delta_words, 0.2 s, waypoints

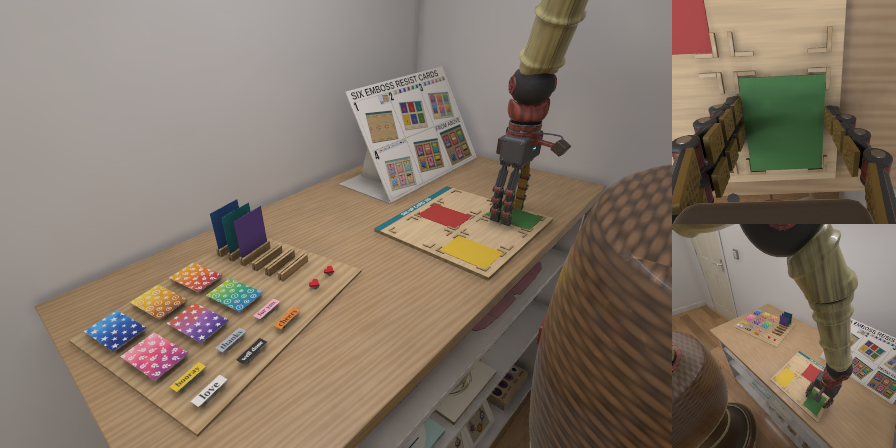R 379 461 852, 0 100 0, 72 0 70, 76. Base. Camera 489, -2 49 87, 100 5 0

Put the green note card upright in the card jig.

R away 1 tipaway 0 open 10 B500501500
